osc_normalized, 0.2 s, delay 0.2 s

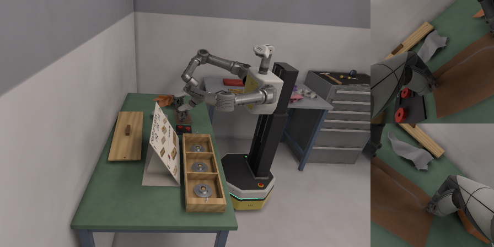R 646 -103 20, 0 0 -100, 99 11 0, 0, tips 17 42 135, 18 56 136, 7 49 68, -11 47 60. L 633 96 19, 0 0 -100, -100 0 0, 0, tips 18 -44 133, 18 -58 134, 7 -48 68, -11 -47 60. Base. Camera 814 1566 866, -12 -85 -51, -99 10 7

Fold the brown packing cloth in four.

[0.011, 0.002, 0.001, 0.000, 0.000, 0.000, 0.78, -0.018, -0.143, 0.031, -0.021, 0.152, 0.028, 0.000, 0.004, 0.028, 0.000, -0.009, 0.032, 0.011, 0.000, 0.000, 0.000, 0.000, 0.000, 0.78, -0.016, 0.127, 0.027, -0.020, -0.118, 0.029, 0.000, 0.004, 0.036, 0.000, 0.019, 0.035, 0.000, 0.000, 0.000]
